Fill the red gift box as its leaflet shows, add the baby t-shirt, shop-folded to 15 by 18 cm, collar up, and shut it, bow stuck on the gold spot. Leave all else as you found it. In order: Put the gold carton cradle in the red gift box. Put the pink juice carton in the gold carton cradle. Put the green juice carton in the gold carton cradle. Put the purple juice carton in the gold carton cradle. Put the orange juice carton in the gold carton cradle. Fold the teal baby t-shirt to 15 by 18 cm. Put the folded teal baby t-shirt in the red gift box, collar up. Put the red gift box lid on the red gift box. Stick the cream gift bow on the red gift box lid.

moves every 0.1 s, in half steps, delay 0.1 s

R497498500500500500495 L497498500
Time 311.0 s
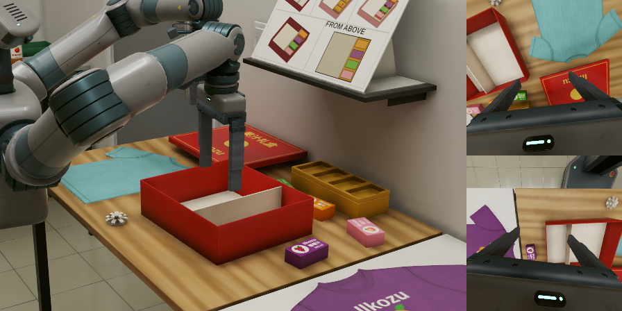C519 R495626582500600500459500591128e444572515 L485626700500600500458500591128e426574760

R507500517501500496500
R522502538505498488491
R541506568510494480500
R560510595517492472491
R571512610519492466500
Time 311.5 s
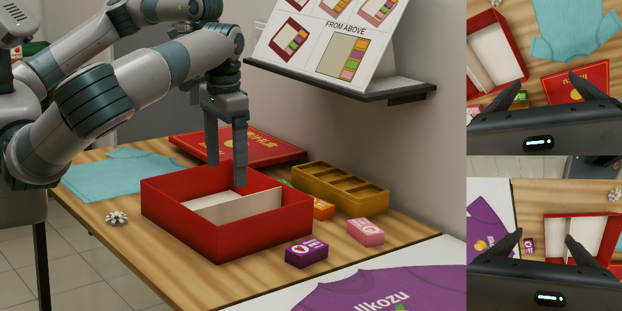C519 R499627590507600504457500590106e445570518 L485626700500600500458500591128e426574760

R577514615520492465492
R575514614519492466500
R574514613519492466491
R572514609518492468500
R571516605518492470492
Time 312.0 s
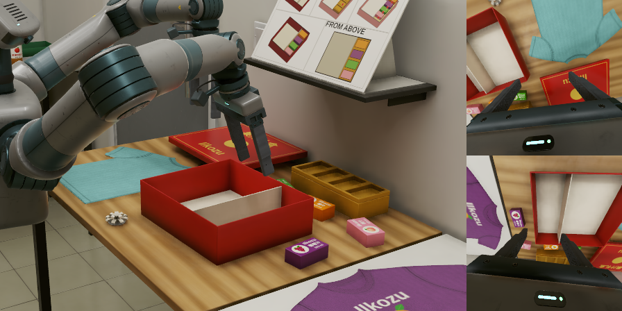C519 R516631613530594517452499588089e453565527 L485626700500600500458500591128e426574760

R569516600517492472500
R567518596515494474491
R565518592514494475500
R562518589514496478492
R562520584513496479500
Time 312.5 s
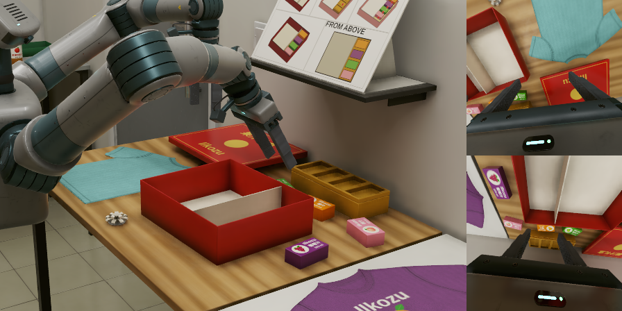C519 R532636636547584529447500585064e464561542 L485626700500600500458500591128e426574760

R560520580510496482494
R560522574509498484500e552510565
R558522570508498488497e560530556
R558524564506500490500e561540548
R557524563506500490497
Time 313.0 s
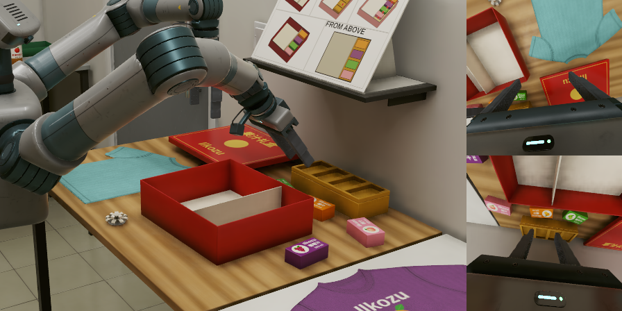C519 R546641652554577535446500584055e475563555 L485626700500600500458500591128e426574760

R554526560505500491500e554540550
R552526559507500492497e554548545
R550530555505500494500e551548545
R550532549505500494497e544540550
R547532547502500494500e538532554
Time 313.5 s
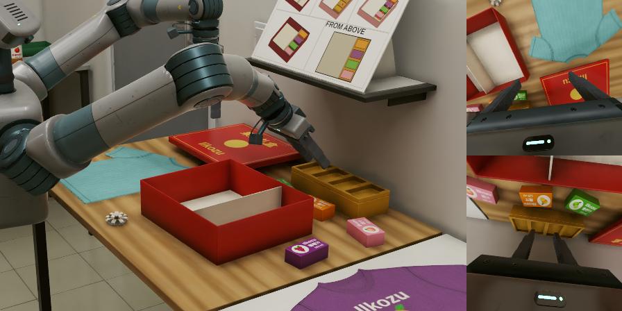C519 R556647663557573537446500584046e484570563 L485626700500600500458500591128e426574760

R545532545502500494500
R539530540 L496498502
R530526529
R520514517
R509506508
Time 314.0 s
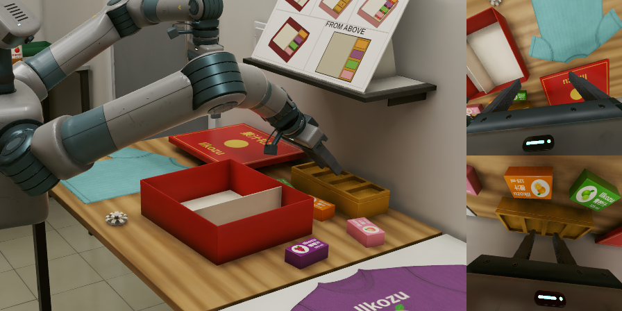C519 R566654671559571538446500584046e490576573 L485626700500600500458500591128e426574760

hold
hold
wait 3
R494496500
hold
R494494500
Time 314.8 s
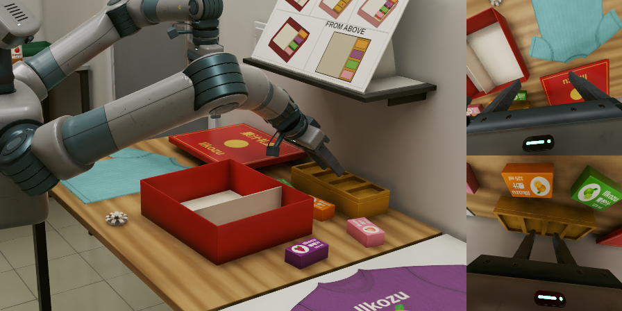C519 R566655672559571538446500584046e491577575 L485626700500600500458500591128e426574760

R496496502
hold
hold
R497498500500500500497
R500502503
R505506504
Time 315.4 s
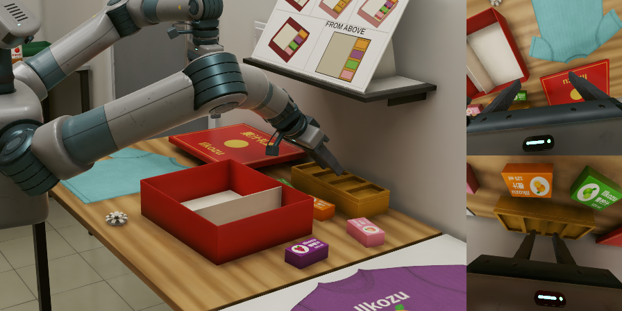C519 R566655672559571538446500584043e491576575 L485626700500600500458500591128e426574760

R509512508
R512516511501500498496
R515518510
R515518510
R515518510
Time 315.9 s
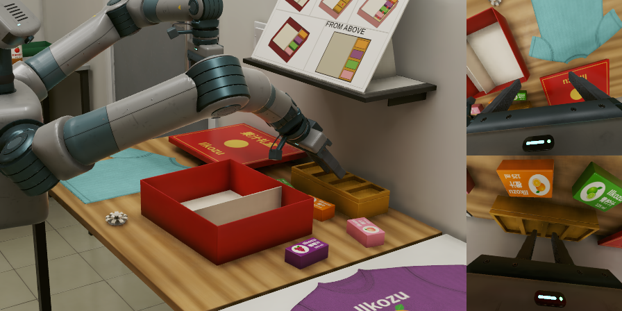C519 R569658673560571538446500584039e492578577 L485626700500600500458500591128e426574760

R514518512500500500497
R512514511
R509510508
hold
R500500503
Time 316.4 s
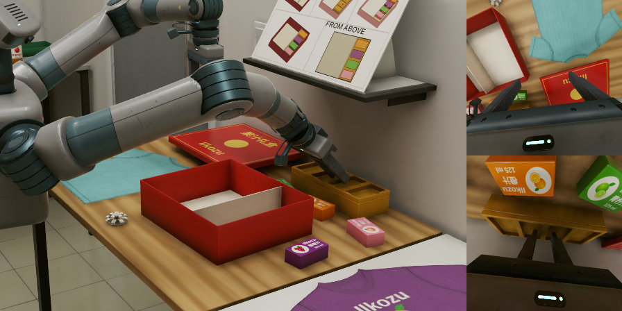C519 R572662676559571538446499584036e495581580 L485626700500600500458500591128e426574760

R499498502
hold
hold
R497498500498500499494
hold
R496498502500500500494
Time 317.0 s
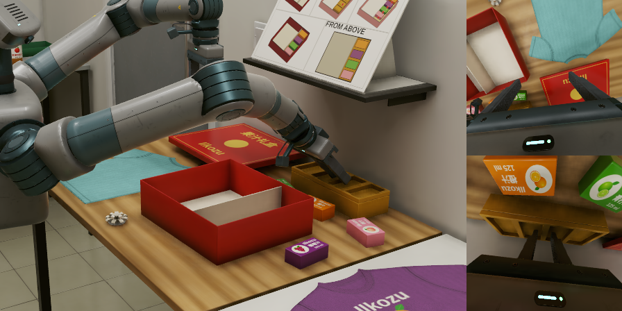C519 R573662676560571538446500584030e495581581 L485626700500600500458500591128e426574760

hold
R497496500500500500494
R497496500
R497496500500500500494
hold
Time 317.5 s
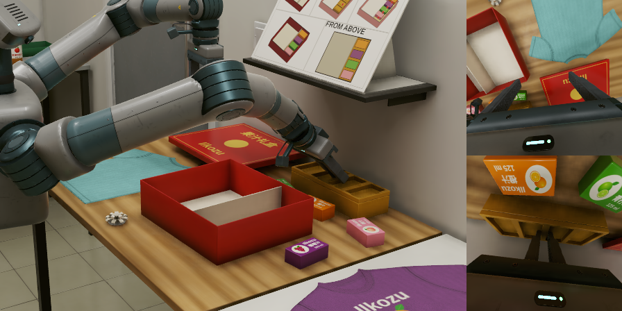C519 R573662676560571538446500584018e495581581 L485626700500600500458500591128e426574760

R497498500500500500495
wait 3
R497494500
R497490500
R496482502
R496476502
R493472499
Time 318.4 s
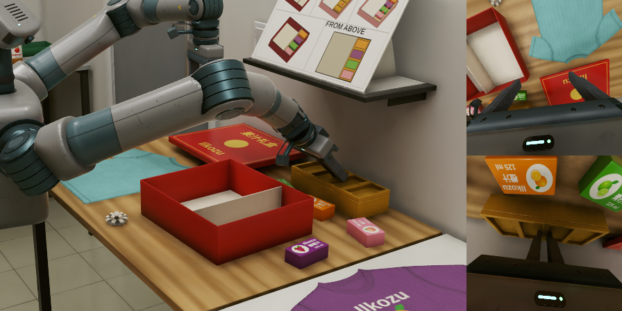C519 R573661676559571538446500584014e494580581 L485626700500600500458500591128e426574760

R491468498e497494492
R487466494e495492488
R484466491
R482470490
R483474493
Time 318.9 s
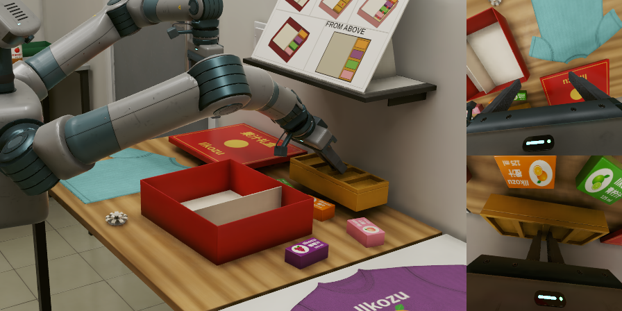C519 R571655674560571538446500584014e492577577 L485626700500600500458500591128e426574760

R487482497
hold
hold
R497498500
hold
R496496499
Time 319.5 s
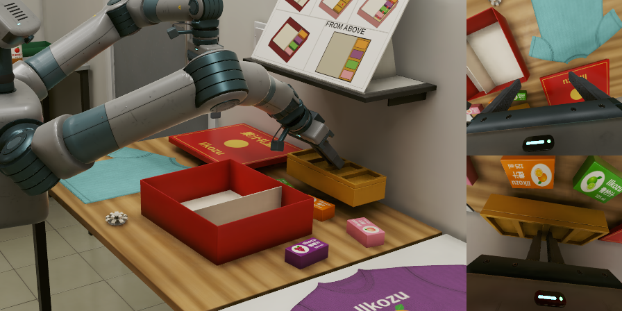C519 R569652674559571538446500584014e491576576 L485626700500600500458500591128e426574760

R487492494
R475484486
R459476477
R447468469
R439462463
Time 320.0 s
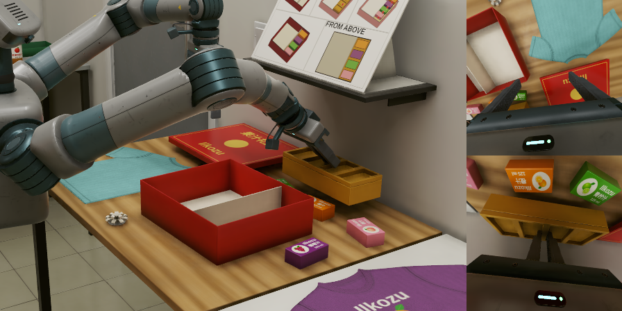C519 R565650671560570538446500584014e490574573 L485626700500600500458500591128e426574760

R435458462e471482448
R434452460500502500500
R432446459500504500500
R433446458500508500500
R436452457500510500500
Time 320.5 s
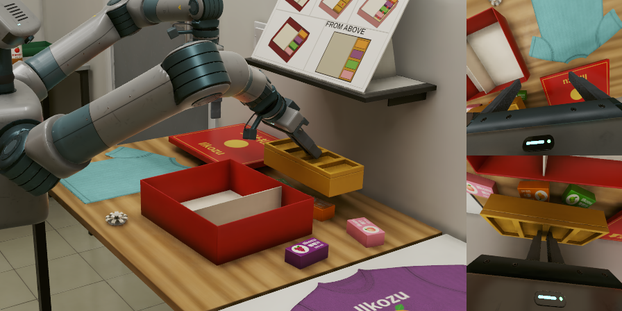C519 R550639661561570537448500585014e480567559 L485626700500600500458500591128e426574760

R441466461499514502500
R448478462499516502500
R454488465499518502500
R457492465500522500500e485488492
R458492466500526500500e489486501
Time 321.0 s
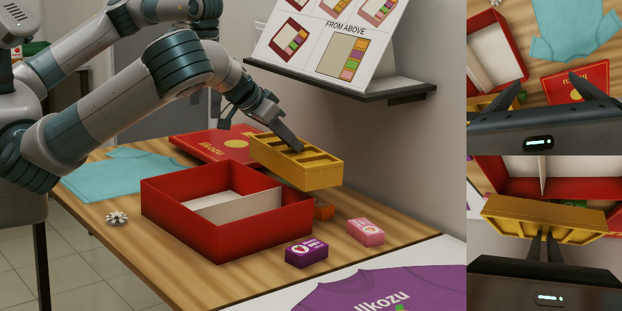C519 R540635653564571531457500590014e475563554 L485626700500600500458500591128e426574760

R459492464498528499500
R461492466498530499500
R462494464500532500500e498488517
R465496464500536500500e508498518
R465496464500538500500e510498522
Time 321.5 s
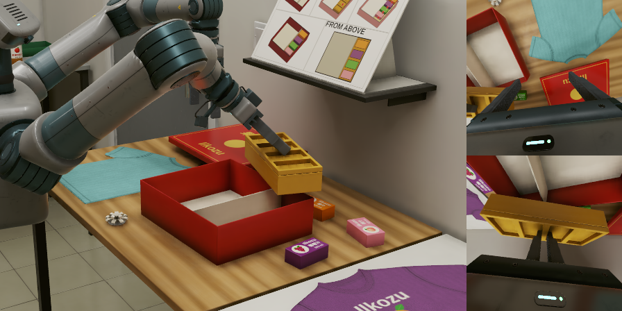C519 R532634645570570514481500598014e472559555 L485626700500600500458500591128e426574760

R468496464500538500500e513498527
R467494465500540500500e516502530
R469494465500540500500e522508530
R469496465500540500500e523512531
R472498465499540502500e518502534
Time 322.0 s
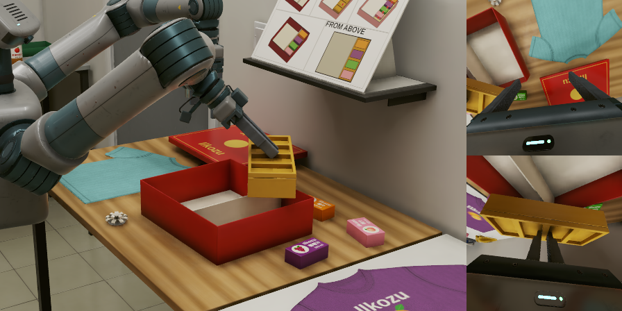C519 R526633638571570495507499600014e474559559 L485626700500600500458500591128e426574760

R472496465500540500500e510492538
R474496466500538500500e504486538
R474496466500538500500e499484534
R475496468500536500500e499486531
R478498467500534500500e500490527
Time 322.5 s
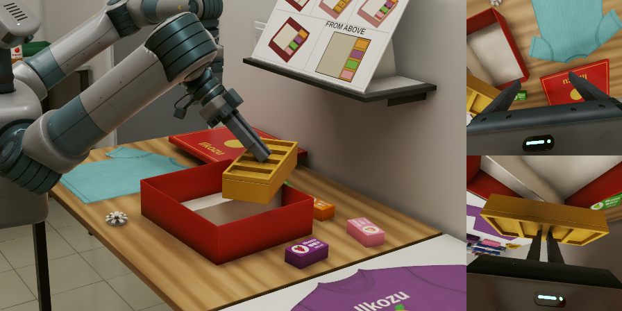C519 R520633629566571474538499592014e476557567 L485626700500600500458500591128e426574760

R479500466500532500500e501494523
R479502466500532500500e503496521
R482504466500532500500
R484504464500534500500
R486508464498534499500
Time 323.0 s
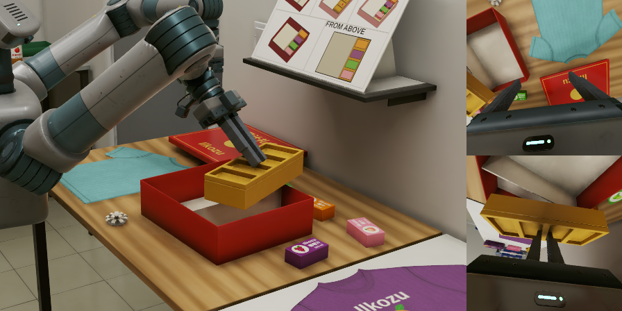C519 R517634623558571460557499582014e476556570 L485626700500600500458500591128e426574760

R486510464497534500500
R486512464499534502500
R488512465500534500500
R490510470500528500500
R493506478498522499500e512512505
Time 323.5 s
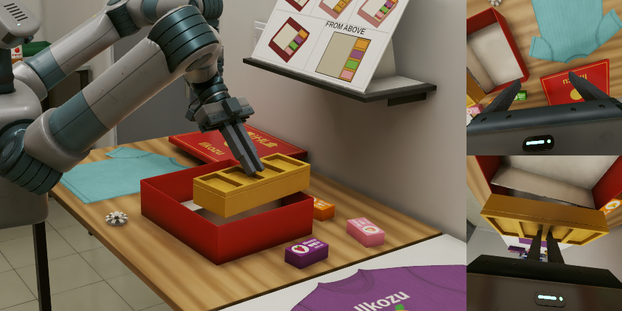C519 R515637615546571446576500565014e477556573 L485626700500600500458500591128e426574760

R495502488e510510504
R497500495500506500500
hold
hold
hold
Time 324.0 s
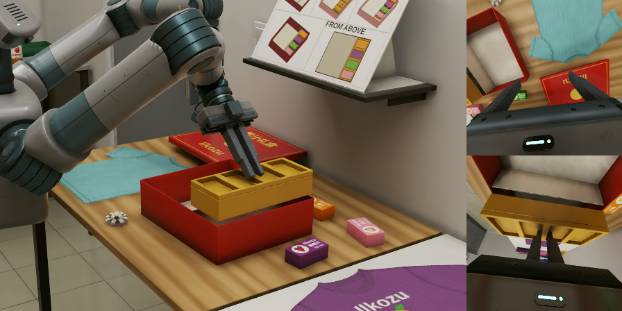C519 R514638612542571443581500559014e478557573 L485626700500600500458500591128e426574760

R497498500
R497500500
R496504499500502500500
R496506499
R496508499
R496508502
R496510502
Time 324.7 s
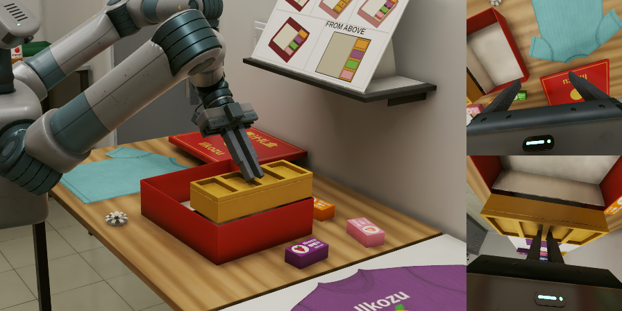C519 R514639612541571442581500558014e478558573 L485626700500600500458500591128e426574760

R496510502
R497510500
R499512502
R499512502
R499514502
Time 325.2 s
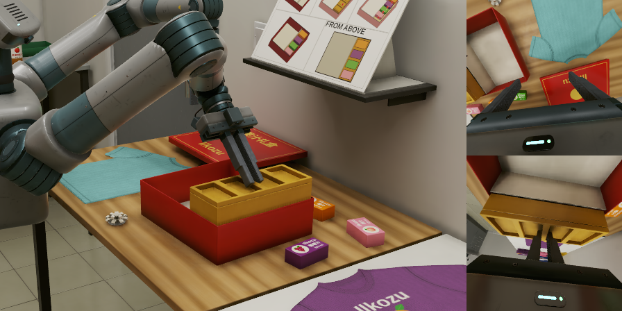C519 R514642612541571442581500558014e479559574 L485626700500600500458500591128e426574760

R497510500
R497508500
hold
hold
hold
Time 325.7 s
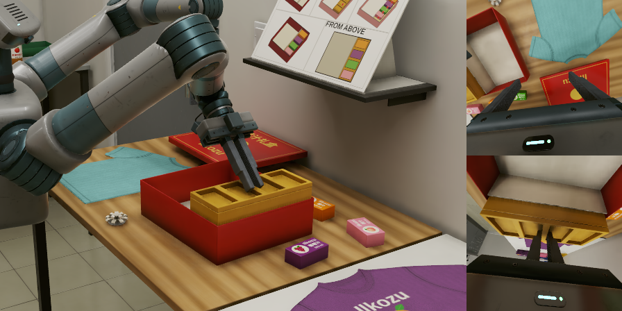C519 R514645612541571443581500558014e480560574 L485626700500600500458500591128e426574760

R496508502
R496518502
R497530500
R499536502
R499540502e522526511
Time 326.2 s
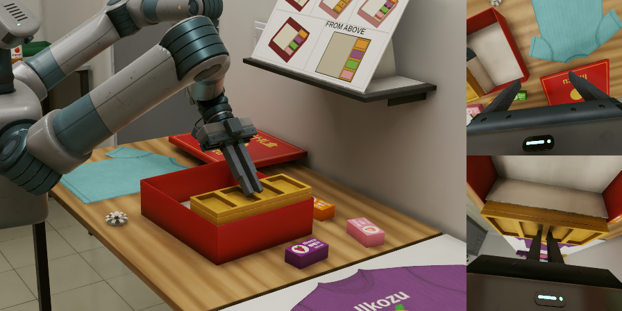C519 R514648612541571442582500558014e481561575 L485626700500600500458500591128e426574760

R497540500e523528510
R497534500e522526509
R497530500e519522509
R496526502e515520508
R496524502e515520508
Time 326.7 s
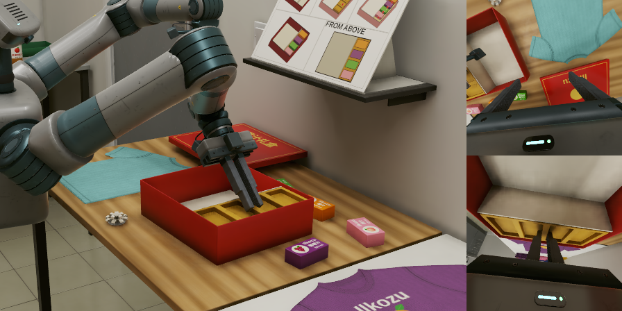C519 R514657612541571442581500558014e485566577 L485626700500600500458500591128e426574760

R499520502
R499514502
R497510500
R496506502
hold
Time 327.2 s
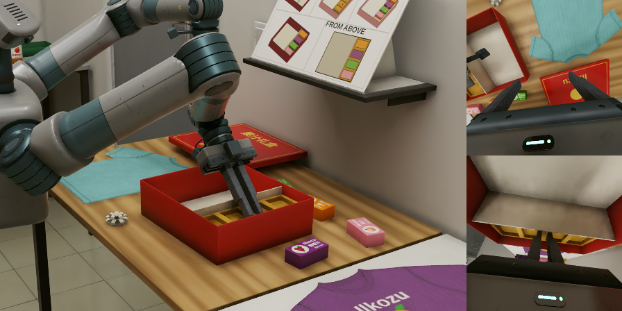C519 R514661612541571442581500558014e487568578 L485626700500600500458500591128e426574760

hold
R497498500
hold
hold
R497498500500500500522
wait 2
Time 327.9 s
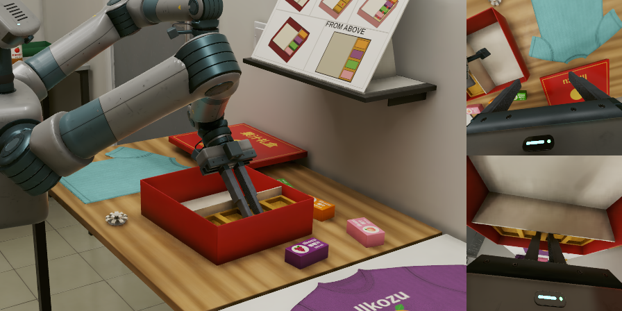C519 R514661612541571442581500558036e488569579 L485626700500600500458500591128e426574760

hold
R497492500
R497480503
R496464505500500500503
R495450506e485482492
R493440505501500498504e482478487
